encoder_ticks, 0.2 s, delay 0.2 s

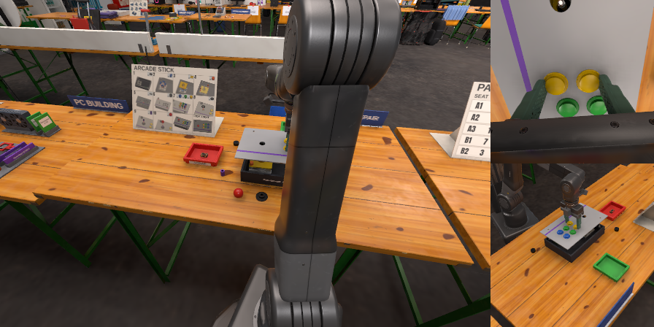R joints -28 26 80 0 74 -78, 512 166 135, 0 0 -100, 96 28 0, 67. Torso joints 380. Base. Camera -94 38 569, 67 33 -67, 45 -90 0
1732,2345,2961,2052,2885,1157,67,380,0,0,2048

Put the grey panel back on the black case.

1736,2350,2970,2061,2869,1150,61,380,0,0,2048
